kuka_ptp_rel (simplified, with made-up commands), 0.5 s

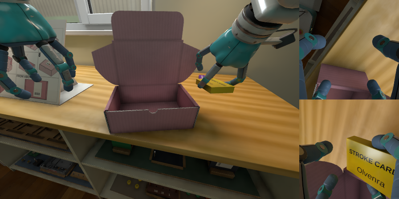R joints 60 49 -55 129 39 -97 -57, 472 -172 126, 61 0 -79, -58 68 -45, 69, tips 0 -36 122, 46 0 123, 0 46 123, -31 0 122. L joints 74 61 -62 127 84 -93 -30, 389 209 137, 11 2 -99, 35 93 6, 80, tips 0 47 123, 47 0 123, 0 -47 123, -46 0 123. Torso joints 352. Base. Head 0 31. Camera 168 0 225, 86 0 -52, 0 -100 0

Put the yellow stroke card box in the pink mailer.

R: PTP_REL {A1 9.41, A2 -22.58, A3 -7.63, A4 -9.46, A5 -8.54, A6 -8.32, A7 7.91}
R: GRIP(53.9)
